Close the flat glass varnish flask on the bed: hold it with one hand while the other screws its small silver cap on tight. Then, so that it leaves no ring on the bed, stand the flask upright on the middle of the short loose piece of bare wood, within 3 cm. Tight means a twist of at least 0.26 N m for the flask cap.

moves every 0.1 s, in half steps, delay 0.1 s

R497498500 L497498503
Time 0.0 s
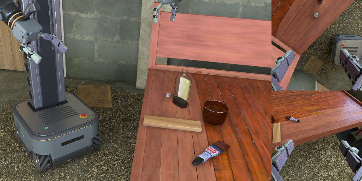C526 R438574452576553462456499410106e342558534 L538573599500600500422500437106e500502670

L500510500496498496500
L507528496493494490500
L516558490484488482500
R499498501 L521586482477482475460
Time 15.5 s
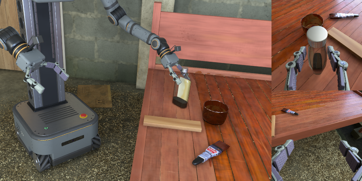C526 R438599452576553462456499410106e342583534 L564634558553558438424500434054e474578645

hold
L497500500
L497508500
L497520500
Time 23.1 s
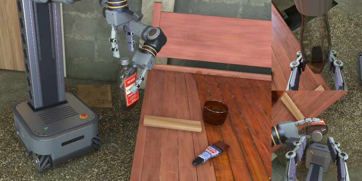C526 R492574479516598508431517430054e417533521 L499612483457570443424507565041e474562581

R497508503
R499520504500500500490
R500534506
R500538506
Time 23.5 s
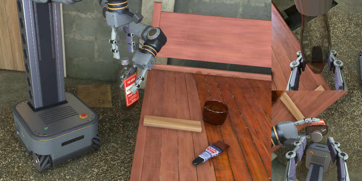C526 R492576479516598508431517430051e417533521 L499612483457570443424507565041e474562581

R500534506
R500524506
R499514504
hold
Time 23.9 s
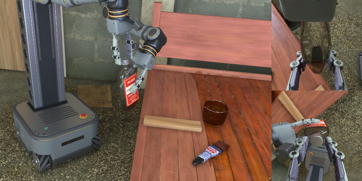C526 R493581480515598508431517430044e417534522 L499612483457570443424507565041e474562581

hold
hold
R494498503500500500460
R494498503500500500460
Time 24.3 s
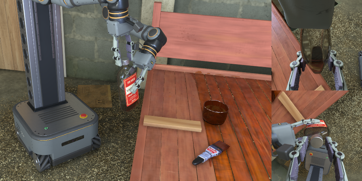C526 R493582480516598508431517430044e417535522 L499612483457570443424507565041e474562581

R494498503500500500460
R496498504500500500460
hold
hold
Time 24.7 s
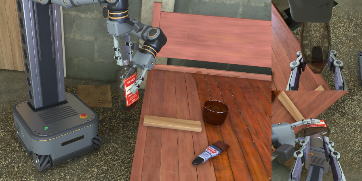C526 R493582480515598508431517430031e417535522 L499612483457570443425507565041e474562581

R494496503500506500500
R494496503506536503500 L497494503500498500500
R494498503511572506500 L497494503500494500500
R496498501517610508500 L497496503499492501500
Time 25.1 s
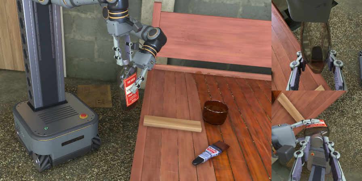C526 R493582480516598508425517436030e417535522 L499612483457570442424507565041e474562581

R496498501520632511500 L497496503497490500500
R497498503523644511500 L497496503497488500500
R494498503523648511500 L497494503497488500500
R494498503523650511500 L497494503497488500500
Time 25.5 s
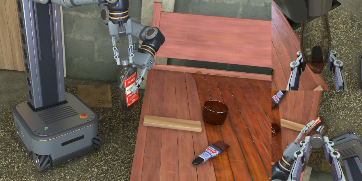C526 R493582480515598508401515500030e417534522 L499612483461569440421508561041e472565583

R494498503523650511500 L497494503497490500500
R494498503523650511500 L497496503497490500500
R496498501523650511500 L497496503499490501500
R496500501524652513500 L497496503499488501500
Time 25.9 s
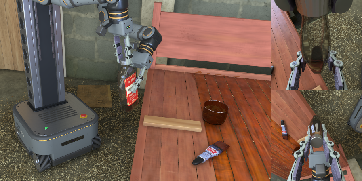C526 R493582480516598508432505573030e417535522 L498611483465569437418510556041e469568585

R496500501524652513500 L499496504499488501500
R496498501524652513500 L497494503499488501500
R494498503523650511500 L499494501499488501500
R494498503523650511500 L499494501497490500500
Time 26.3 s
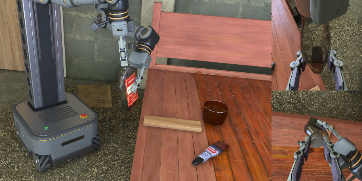C526 R493583480515598508508490599030e417534522 L498612484469568434414510551041e467571587

R496498504523650511500 L499496501497490500500
R496500504524650513500 L497496503499488501500
R496498504524650513500 L499494501499488501500
R496498504524650513500 L497496503499488501500
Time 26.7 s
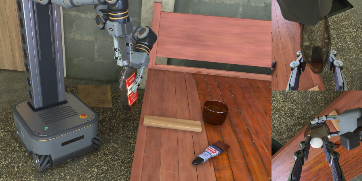C526 R493583480516598508578483561030e417535522 L498612484473567431412511546041e465573588

R496498504523652511500 L499494501499488501500
R496498504523652511500 L499496501499488501500
R496498504523652511500 L499496501499488499500
R496498501523650511500 L499494501500490500500
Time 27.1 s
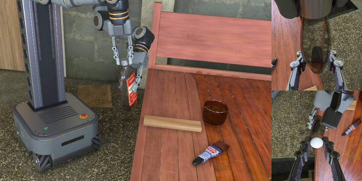C526 R493583480515599508597486482030e417535522 L498612484477567429409512540041e462575590

R496498501525650511500 L497496503500490500500
R496500501524650510500 L496496501500490500500
R496498501523650511500 L497496500497488500500
R497498503521644510500 L497494500497490500500
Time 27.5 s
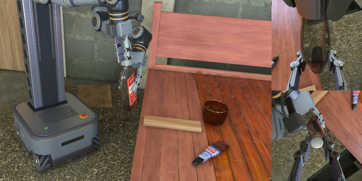C526 R493583480515598508554499416030e417534522 L498612484482567428407512535041e460576591

R497498503521638510500 L497494503497490500500
R497498503520624508500
R497498503516606507500
R497498503510572504500
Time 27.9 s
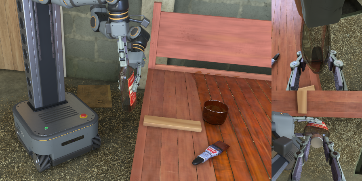C526 R493583480515598508484511402030e417534522 L498612484485566427405512530041e458577592

R497498503506542503500
hold
hold
R494498503500500500500 L499496501500500500500
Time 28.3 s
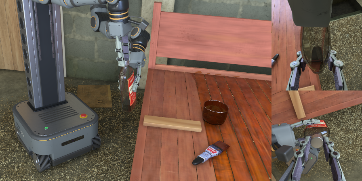C526 R493583480515599508462513408030e417534522 L498612484484566427406512531041e458577592

hold
hold
hold
hold
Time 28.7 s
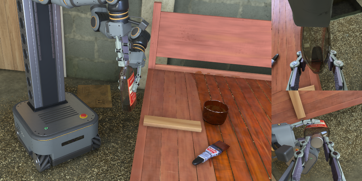C526 R493583480515599508462513408030e417534522 L498612484484566427406512532041e459577591

R497496503500500500511
hold
hold
hold
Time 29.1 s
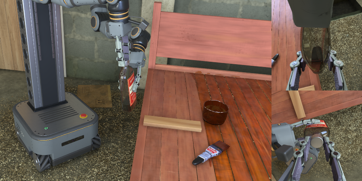C526 R493583480515599508463513408036e417534522 L498612484484566427406511531041e459577591

hold
R494498503497482497500
R494498503493454496500
R494498503487426493500
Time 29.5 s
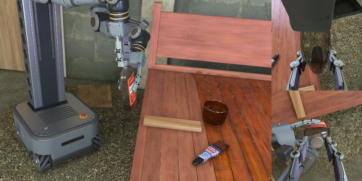C526 R493583480515599508466513407041e417534522 L498612484484566427406511531041e458577591

R496496504486408492500
R496496504487420493500
R496496504493448496500
hold
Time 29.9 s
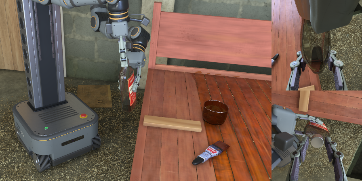C526 R493583480515599508510507401041e417535522 L498612484484566427406511531041e458577591

R496498501499494499460
R496498501
R496498501500500500500
hold
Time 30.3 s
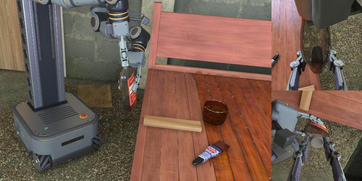C526 R493583480515598508515506401031e417535522 L498612484484566427406512531041e458577591

hold
hold
hold
R496498504501514501500
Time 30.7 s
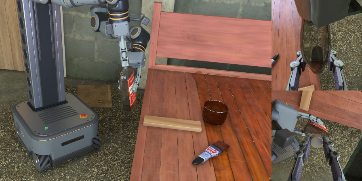C526 R493583480515599508516506401030e417534522 L498612484484566427406511531041e458577591

R496498504506536503500
R496498504507556504500
R496498504511570506500
R494498503509562506500
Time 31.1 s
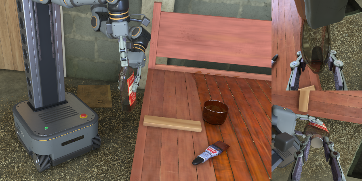C526 R493583480515599508499508400031e417534522 L498612484482567427406511533041e459577591

hold
hold
hold
hold
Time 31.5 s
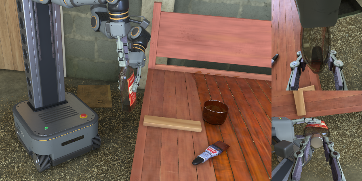C526 R493583480515599508477511403030e417534522 L498612484483567427406511532041e459577591

R496498501501506499500 L499494501499498499500
R496498501503522500500
R494498503506536503500
R494498503506536503500
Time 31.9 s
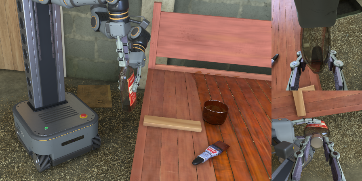C526 R493583480515599508473512405030e417534522 L498612484484567427406512532041e459577591

hold
hold
hold
hold
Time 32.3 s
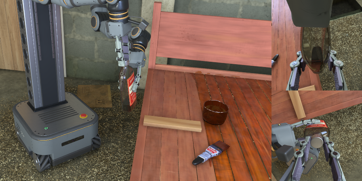C526 R493583480515599508462513409030e417534522 L498612484483567427406512533041e459577591

R497498503500504500522
hold
hold
hold
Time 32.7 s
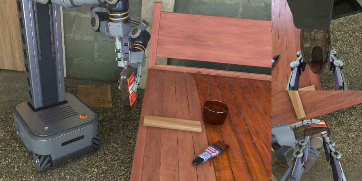C526 R493583480515599508461514409037e417534522 L498611484484566427406512531041e459577591

hold
hold
R494492503500498500500
R489470500499492499500 L497496503
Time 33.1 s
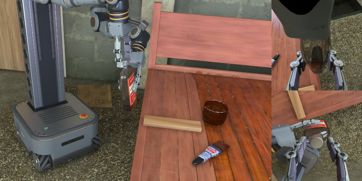C526 R493583480515599508460514409052e417534522 L498611484484566427406512531041e458577592

R480450497496484499500
R455456486490480496500
R428478479484478493500
R401508469479478490500 L506496506499494501500
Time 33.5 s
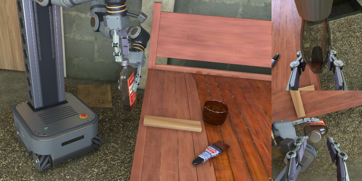C526 R490577479516599506467511406052e416536522 L498611484484566427406512531041e458577592

R385526465475476489500 L518498510497486500500
R377536465473476487500 L538502521496474501500
R375540464472476489500 L555504530493462501500
R380538465473478490500 L568506537492454503500
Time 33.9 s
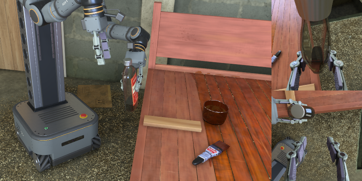C526 R473581473523597496480501402052e408556528 L501612485490565425403512523041e458578593

R388536465475480492500 L572506538490450501500
R405530471480482492500 L575508541492448503500
R424524478484486493500 L575510541492448503500
R449516486490490496500 L575514541492448503500
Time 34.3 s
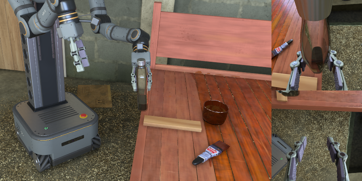C526 R456586468530594486490489401052e395571531 L513614491510562422401510496041e457581600

L575516541492448503500
R490502499497498500500 L575522544492448503500
L576526542492446503500
L574530542494446503500
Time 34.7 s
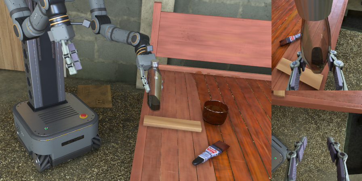C526 R452588466532593484493485401052e389575531 L525617498530559425406507468041e457583604

L574534542494446503500
L574536542496448504500
L574540542496448504500
L574544542496448504500
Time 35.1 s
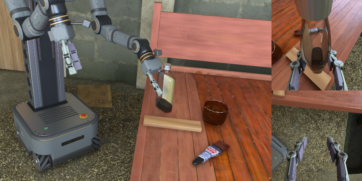C526 R452588466531594484493485401052e389575531 L537623504549557434418504442041e457583605

L572550544496448504500
L559556537494456503500
L541564527496468501500
L521560515499482501500
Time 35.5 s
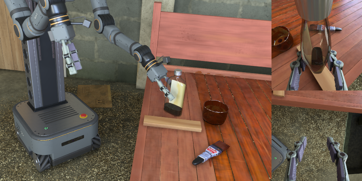C526 R452588466531594484493485401052e389575531 L548632510563557448436500423041e461581602

L507548507
L500530503
hold
hold
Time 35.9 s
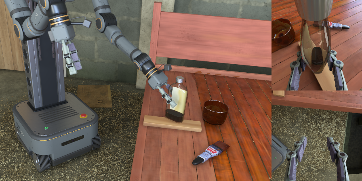C526 R452588466531594484493485401052e389575531 L550640511566557451441500419041e464579599

hold
hold
hold
L499496501
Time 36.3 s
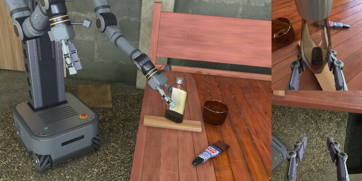C526 R452588466531594484493485401052e389575531 L550640511566558451441500420041e464579598

R497498500
R499498499
hold
hold
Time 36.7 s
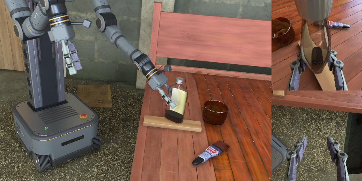C526 R452588466531594484493485401052e389575531 L550640511566558451441500420041e464579598

R499498501
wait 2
L497496503
L497500503
L496506501
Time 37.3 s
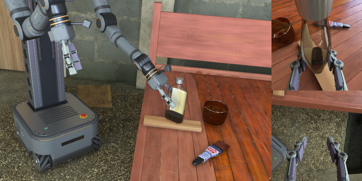C526 R452588466531594484493485401052e389575531 L550640511566558451441500420041e464579598

L497510500
L497510500
L499510501
L497510503
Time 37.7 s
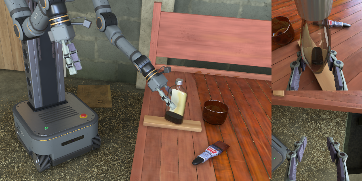C526 R452588466531594484493485401052e389575531 L550642511566558451441500419041e465578597

L499494501
hold
hold
hold
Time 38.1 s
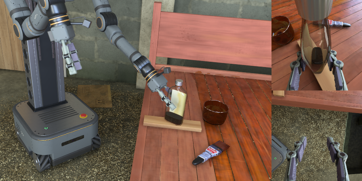C526 R452588466531594484493485401052e389575531 L550643511566557451441500420041e465578597

L497496503
hold
L497496503500500500539
L499496501
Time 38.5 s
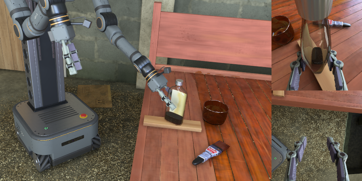C526 R452588466531594484493485401052e389575531 L550643511566557451441500420041e465578597

hold
hold
hold
hold
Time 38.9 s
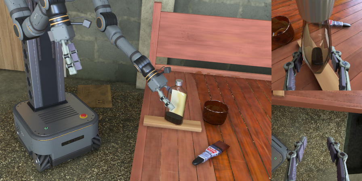C526 R452588466531594484493485401052e389575531 L550642511566558451441500420065e465578597

hold
L492492509
L476484518
L455470534
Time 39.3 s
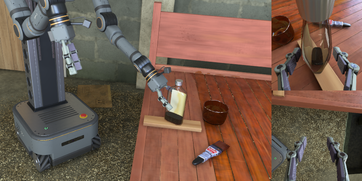C526 R452588466531594484493485401052e389575531 L550642511566558451441500420080e465578597

L434456550
L421444560
L412440565
L420444561
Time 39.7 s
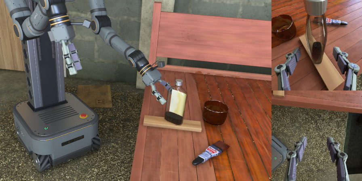C526 R452588466531594484493485401052e389575531 L541637517565558451441500420080e455585607

L432454551
L455468537
L475482520
hold
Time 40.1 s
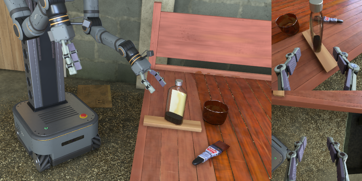C526 R452588466531594484493485401052e389575531 L530629526565558451440500420080e442588617

hold
hold
hold
hold
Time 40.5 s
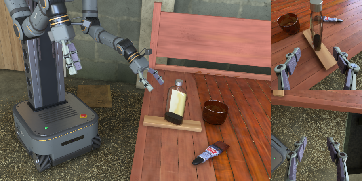C526 R452588466531594484493485401052e389575531 L529629527566558451441500420080e441588618

hold
hold
hold
hold
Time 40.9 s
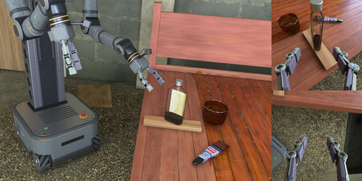C526 R452588466531594484493485401052e389575531 L529629527566558451441500420080e441588618

hold
hold
hold
hold
